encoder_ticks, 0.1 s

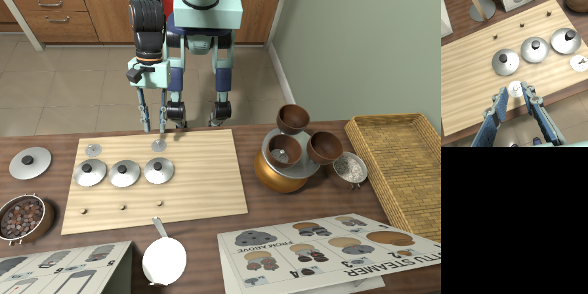R joints 45 38 35 109 134 -19 25, 592 -152 109, 42 -3 -91, -8 -100 0, 31. Torso joints 376. Camera 1025 -44 684, -52 12 -85, 8 99 9
2562,2475,2442,3290,3571,1836,2333,31,376

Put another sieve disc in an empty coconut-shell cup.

2553,2481,2433,3287,3565,1840,2338,31,376
